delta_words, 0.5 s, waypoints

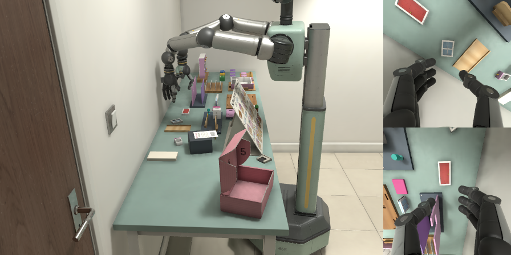R -82 655 2152, 0 100 0, -100 0 4, 46, tips 0 -33 145, 23 31 147, 0 31 147, -23 31 147. L -150 657 1959, 0 100 -1, 43 -1 -90, 47, tips 0 34 145, 23 -31 147, 0 -31 147, -23 -31 147. Base. Camera 814, -2 40 92, 100 5 0

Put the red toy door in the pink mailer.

R right 1 down 21 near 1 tipaway 0 close 1t500500500i500501500m500501500r500501500 L right 1 down 21 away 1 open 1t500501500i500498500m500498500r500498500 B500500500
